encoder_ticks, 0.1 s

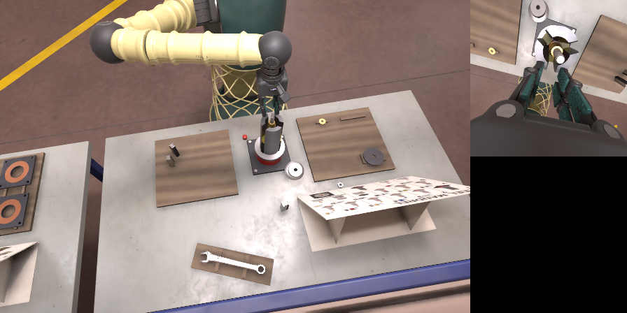R joints 118 31 86 102 -63 -96 -109, 662 -17 253, -2 1 -100, 1 -100 -1, 28. Torso joints 508. Base. Camera 1200 -153 993, -46 1 -89, 13 99 -6
3392,2400,3027,3204,1331,960,802,28,508,0,0,2048

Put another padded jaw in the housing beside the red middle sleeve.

3394,2401,3027,3204,1333,959,803,28,508,0,0,2048
